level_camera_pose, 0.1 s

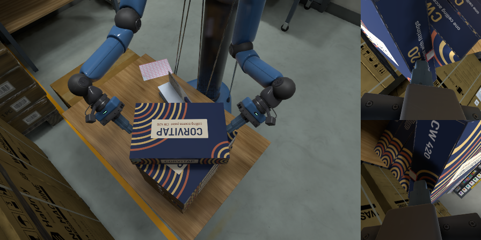R -194 737 391, 64 66 -39, 77 -55 33, 0. L 172 737 390, -72 60 -35, 69 62 -36, 0. Base. Camera 1694, -1 86 50, 100 1 0
R452684348564566461577445533000 L543684347428560465569562464000 B500500500

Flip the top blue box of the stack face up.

R450683347565566461576444533000 L545684347427559465569563463000
